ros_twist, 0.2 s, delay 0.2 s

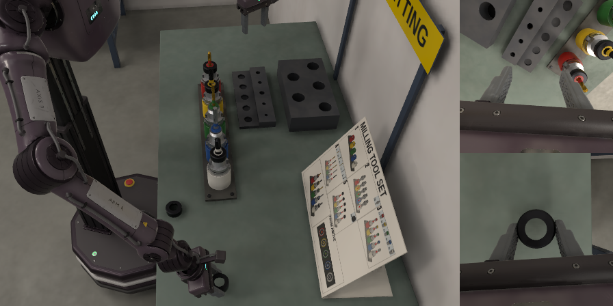R 535 -408 50, 42 18 -89, 39 -92 0, 49. L 454 359 316, 0 0 -100, -66 -75 0, 65. Base. Camera 692 -855 1174, -16 61 -78, 97 25 -1

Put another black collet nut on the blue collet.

right_twist: {linear: {x: 0.020, y: 0.213, z: 0.125}, angular: {x: -0.02, y: 0.00, z: 0.85}}
right_gripper: {position: 0.039}
left_twist: {linear: {x: 0.000, y: 0.002, z: -0.001}, angular: {x: 0.00, y: 0.00, z: 0.00}}
left_gripper: {position: 0.065}
cmd_vel: {linear: {x: 0.000, y: 0.000}, angular: {z: 0.00}}
